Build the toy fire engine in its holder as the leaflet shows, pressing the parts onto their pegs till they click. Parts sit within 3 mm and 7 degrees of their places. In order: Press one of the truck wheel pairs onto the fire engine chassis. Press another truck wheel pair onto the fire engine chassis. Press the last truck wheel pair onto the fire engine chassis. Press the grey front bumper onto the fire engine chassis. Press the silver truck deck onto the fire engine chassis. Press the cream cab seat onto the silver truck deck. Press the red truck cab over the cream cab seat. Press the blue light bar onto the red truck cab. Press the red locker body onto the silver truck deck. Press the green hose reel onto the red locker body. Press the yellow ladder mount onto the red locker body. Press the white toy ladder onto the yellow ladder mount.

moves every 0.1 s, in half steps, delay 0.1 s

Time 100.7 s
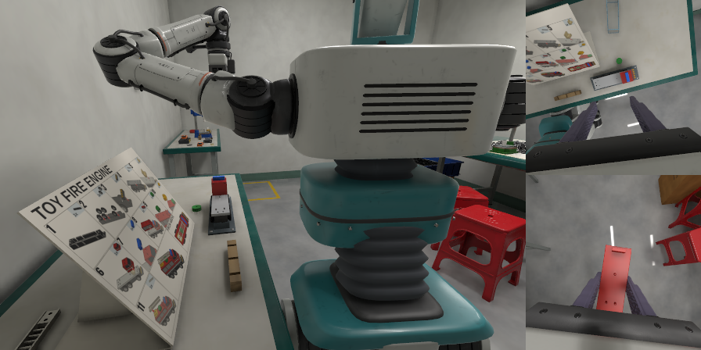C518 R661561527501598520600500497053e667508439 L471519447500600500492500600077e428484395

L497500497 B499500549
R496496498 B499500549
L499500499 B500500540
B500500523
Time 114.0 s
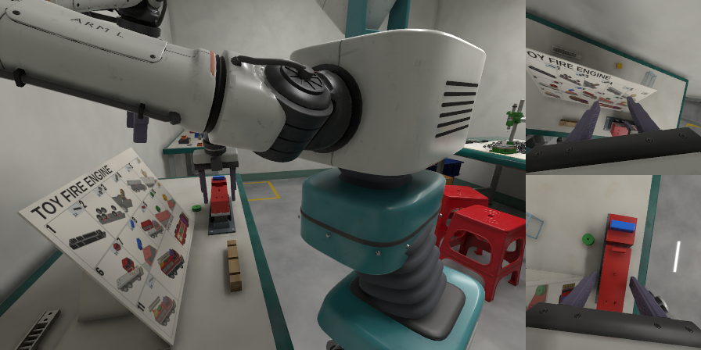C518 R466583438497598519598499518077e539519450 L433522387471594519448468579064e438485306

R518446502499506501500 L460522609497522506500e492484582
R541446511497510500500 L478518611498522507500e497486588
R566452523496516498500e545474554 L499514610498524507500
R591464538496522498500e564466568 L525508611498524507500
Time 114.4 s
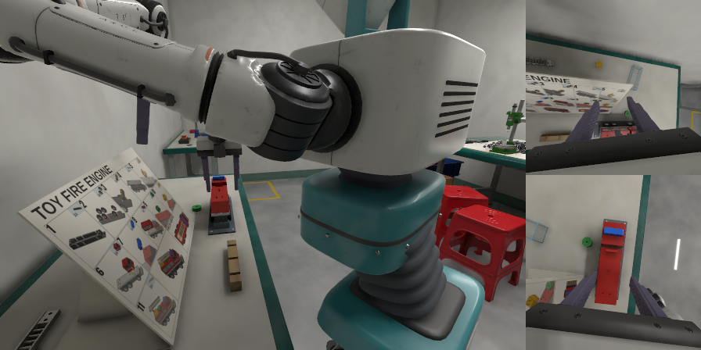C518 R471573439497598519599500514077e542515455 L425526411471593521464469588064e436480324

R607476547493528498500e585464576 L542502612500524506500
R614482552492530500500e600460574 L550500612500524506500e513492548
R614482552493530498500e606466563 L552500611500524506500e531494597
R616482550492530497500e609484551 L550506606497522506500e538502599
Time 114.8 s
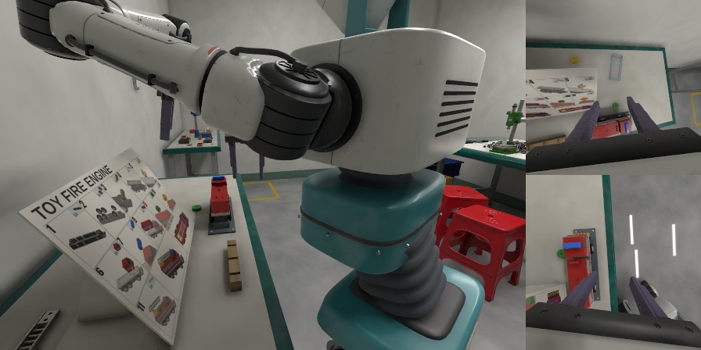C518 R493566449500599515600501495077e560507471 L432528436471592526482468593064e440477345

R616484553490530498500 L547522593497522503500e536510585
R613482553492530500500 L535546569494524500500
R613482550493530498500 L523574542487524498500
R613482550494530500500 L511600517484524498500
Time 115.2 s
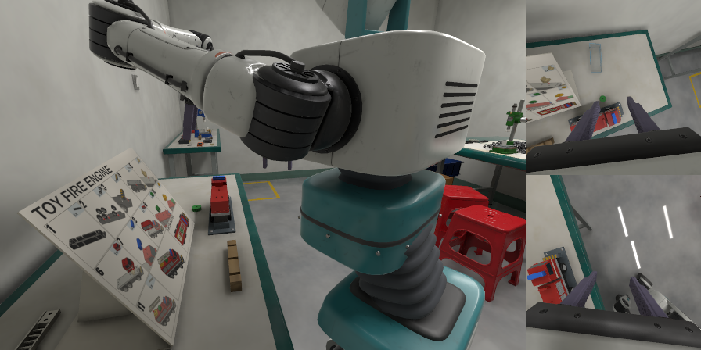C518 R521562462502600508595501470077e593505482 L443535457475593526502474597064e448482367

R613482553493530501500 L504616502482526498500
R613482550493530501500 L503622494479524498500
R612482552493530501500 L502620496480524499500
R603482548494528500500 L499616496482522501500
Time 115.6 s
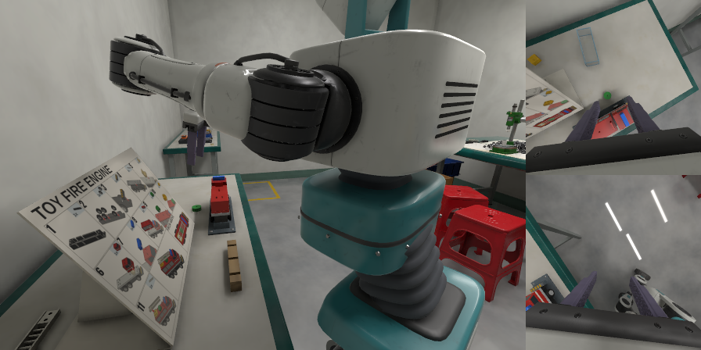C518 R543558472501600503587501451077e615505481 L444557458480596517518487598064e448491372

R591484541496524501500 L497608497484518501500
R564490530499516501500 L494592497487512501500
R539494518497510500500 L493574501493508501500
R517496509 L493550501
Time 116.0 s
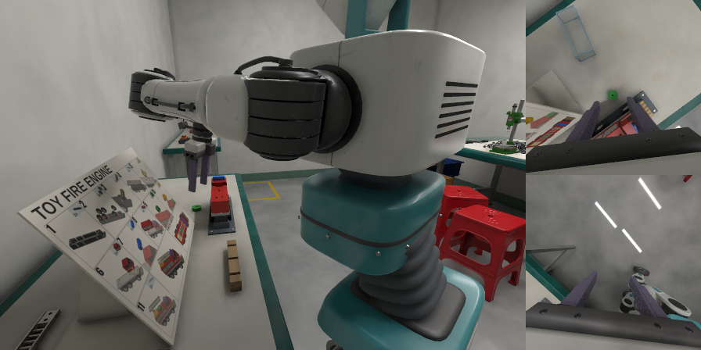C518 R562555481499600500577501436077e635506475 L443581457481598507531499595064e451503378

R506500503 L494528500
R500500500501500499500 L499510501
hold
hold
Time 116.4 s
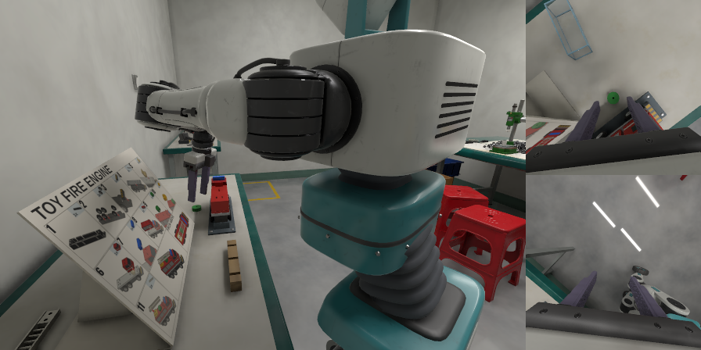C518 R565554482500600499576500435077e637506474 L442589457481598506533500594064e452507379

hold
hold
L497506500
L496514501
L496526501
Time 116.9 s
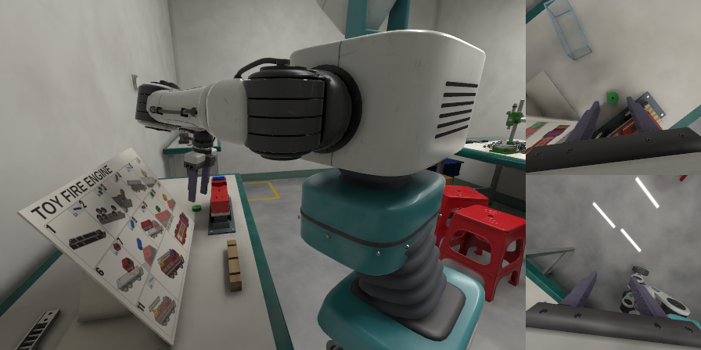C518 R565554482500600500576500435077e637506474 L442589457481598507533500595064e452507379

L494536503
L493540501
L493538501
L494530503
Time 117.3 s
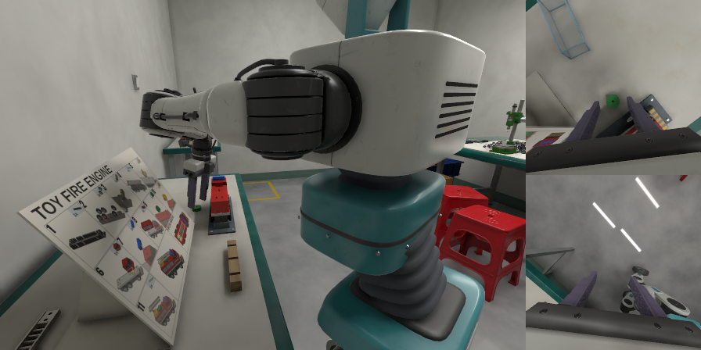C518 R564554482500600500576500435077e637506474 L441597458481598506533500595064e453513381

L496518501
hold
L500502500
hold
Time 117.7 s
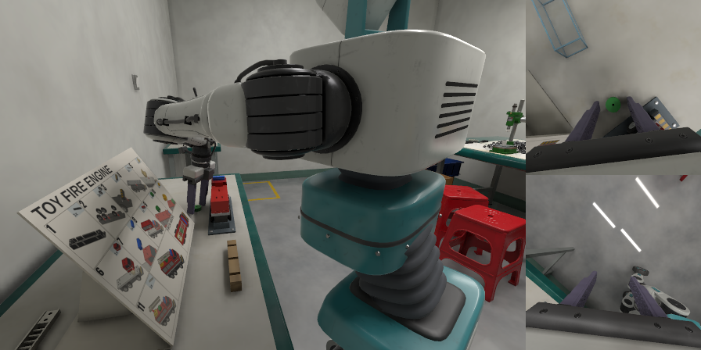C518 R564554482500600500576500435077e637506474 L440601458481598506533500595064e454514381

hold
L500500500500500500460
L500500500500500500460
L500500500500500500460
hold
L500500500500500500460
L500498500500500500467
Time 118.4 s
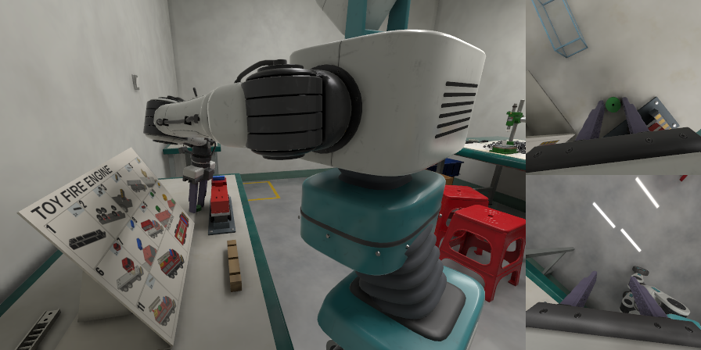C518 R564554482500600500576500435077e637506474 L440601458481598506533500595033e454514381

hold
L500500500
L500496500
L500488500
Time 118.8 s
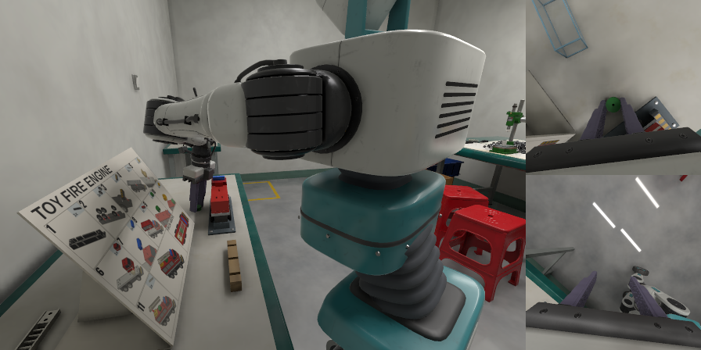C518 R564554482500600500576500435077e637506474 L440601458481598506533500595033e454514381

L503472500
L506454497
L509434495499502499500
L516418491499506499500
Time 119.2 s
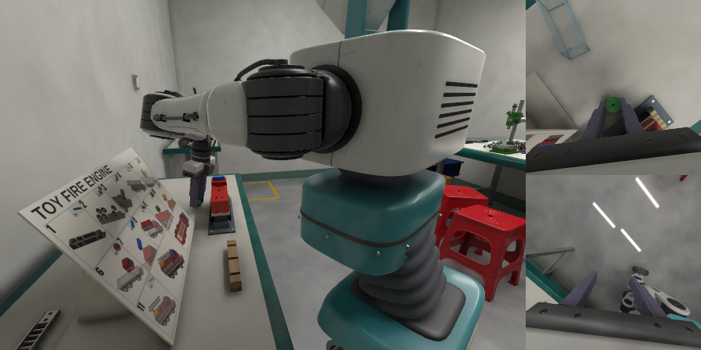C518 R564554482500600500576500435077e637506474 L441595458481598507533500594033e453511380

L526410487500510500500e484440477
L533408480500514500500
L545420472499518499500
L556438464499520499500
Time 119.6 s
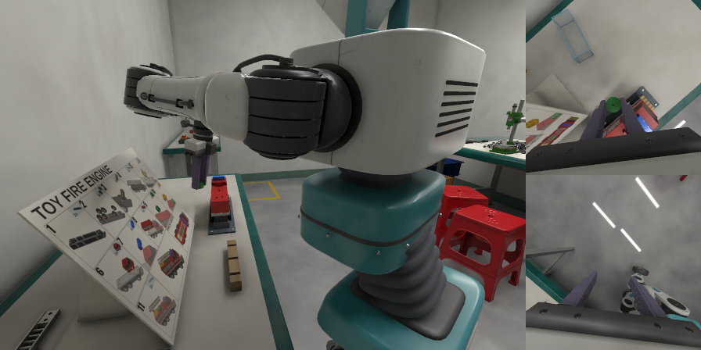C518 R565554482500600499576500435077e637506474 L447573454482598509541499591033e448496373

L565462458499520499500
L571484455499518499500
L561504462499514499500
L540520473499508499500
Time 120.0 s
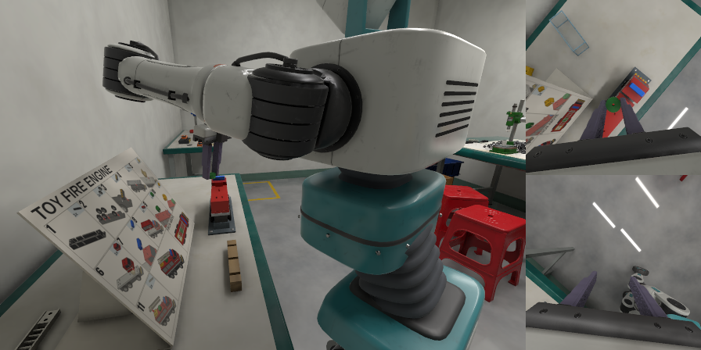C518 R565554482500600499576500435077e637506474 L462566445483598511554500584033e445492367

L522528485499504499500
L509524495
L503516500
hold
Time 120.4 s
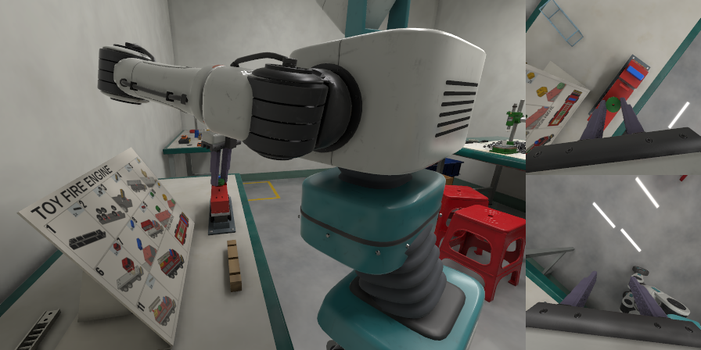C518 R564554482500600500576500435077e637506474 L466571442484598511557500582033e444494367

hold
hold
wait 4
L497506500
L496510498
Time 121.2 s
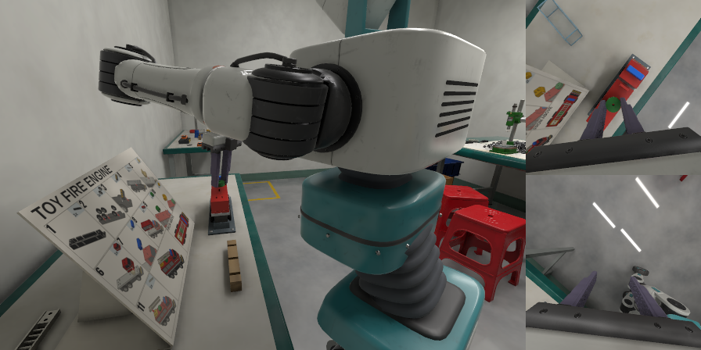C518 R564554482500600500576500435077e637506474 L466571442484598511557500582033e444494367

L496514498499500501500
L499516499
L500518500
L500518500
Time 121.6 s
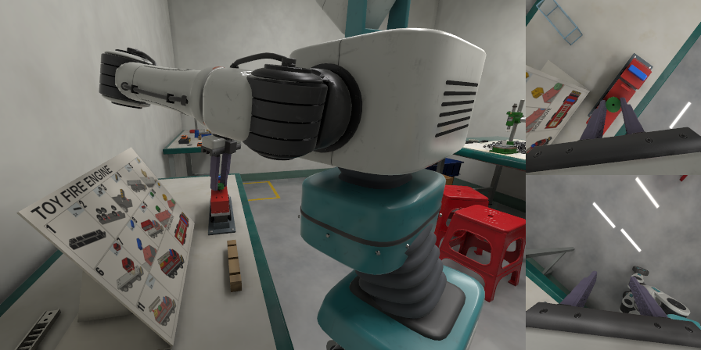C518 R564554482500600500576500435077e637506474 L465574442484598511557501582033e444495368

L500522500
L500526500
L500532500
L500538500
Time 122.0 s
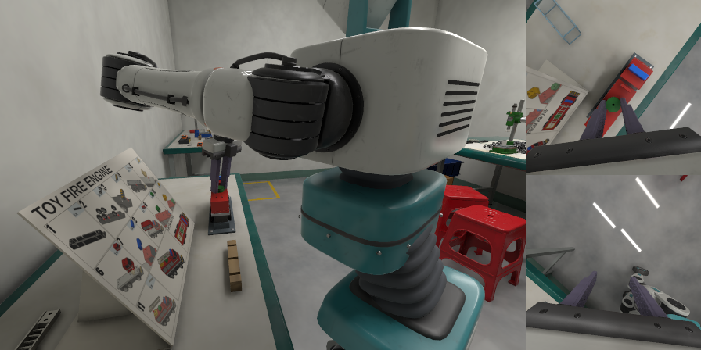C518 R565554482500600500576500435077e637505474 L465576442483598512557500582033e444496368

hold
L499534499
L499522499
L500512497
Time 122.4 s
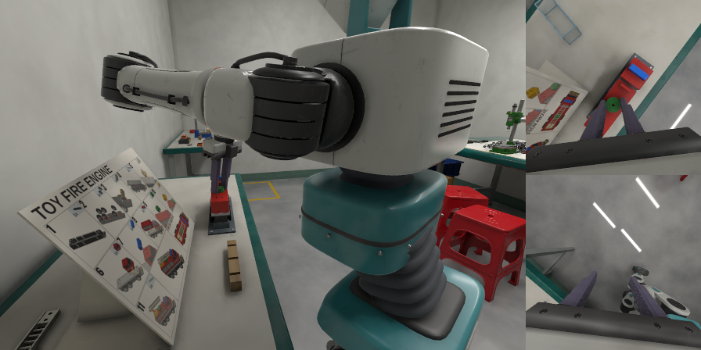C518 R565554482500600500576500435077e637506474 L465576442482598512556500583033e444497368

L500510500
hold
hold
hold
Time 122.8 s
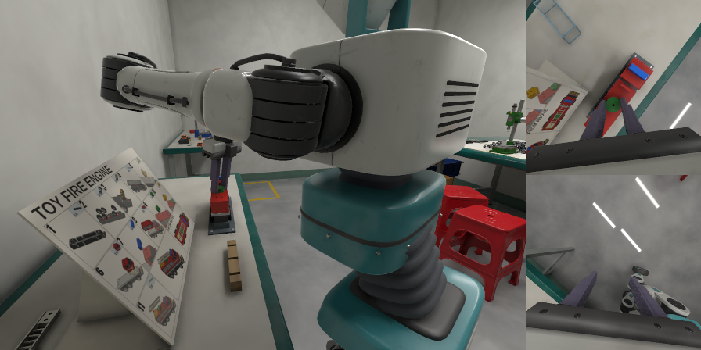C518 R565554482500600500576500435077e637506474 L465576442483598511557500583033e444497368

L500504500500500500531
L500502500
L500500500
hold
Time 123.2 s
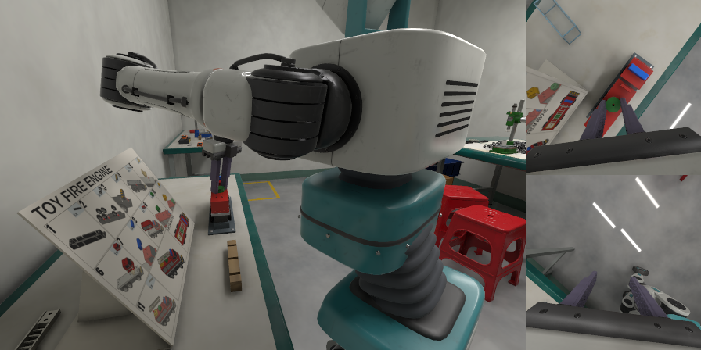C518 R565554482500600500576500435077e637506474 L465576442483598511557500582033e444496368

hold
hold
L500494500
L500488500
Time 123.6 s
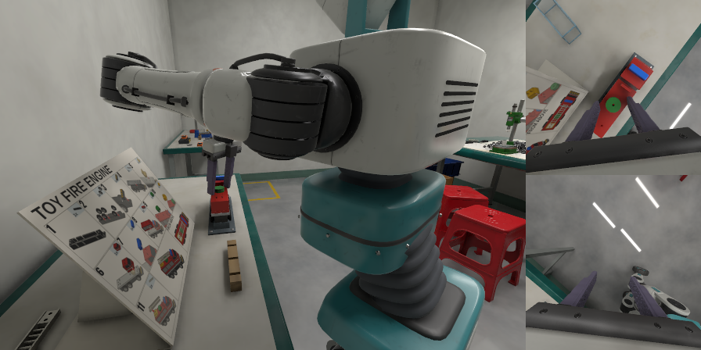C518 R564554482500600500576500435077e637506474 L465576442483598511557500582064e444496368

L501474499e502480496
L503460497
L501454499
L500458500
